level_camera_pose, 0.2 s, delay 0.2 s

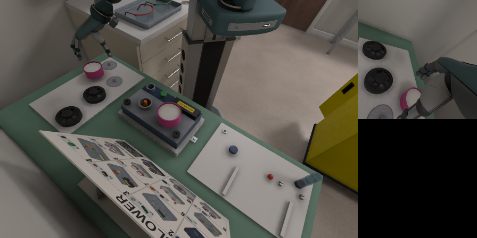R -298 415 582, 1 100 -3, -98 0 -21, 93, tips 15 -7 124, 24 101 125, 7 101 125. Base. Camera 563, 5 81 58, 100 -6 0
R426604396501600497402500479093t500500500i500500500m500500500 B500500500

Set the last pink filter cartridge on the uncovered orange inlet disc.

R412611407500600500401501483093
